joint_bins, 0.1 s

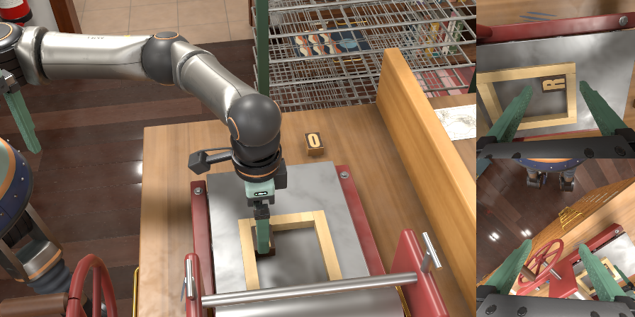R joints 141 -2 -101 70 -38 97 -109, 343 58 347, 0 0 -100, 0 100 0, 80. L joints 89 37 -74 62 80 -106 68, 551 309 133, -3 5 -100, -70 71 6, 80. Torso joints 350. Camera 888 -105 810, -48 53 -70, 77 63 -5

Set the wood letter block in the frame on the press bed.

128 129 128 130 128 126 129 255 140 132 117 133 140 127 132 255 130
